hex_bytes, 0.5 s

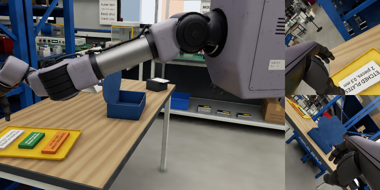R 417 356 1227, -45 85 27, -88 -47 1, 34, tips 15 22 125, 23 71 126, 5 71 125, -13 71 122, -33 72 109. L -542 377 839, 0 100 0, 100 0 -7, 76, tips 15 -1 124, 25 -92 126, 5 -93 125, -15 -93 122, -37 -90 109. Base. Camera 498, 1 30 95, 100 -4 0

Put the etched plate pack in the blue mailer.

800800800800800800A4D8008008008008008008008008008008008008008008009A0880BC27F68067CE4008027FB80080081080080080180080081A8007FD81C7FF800800800
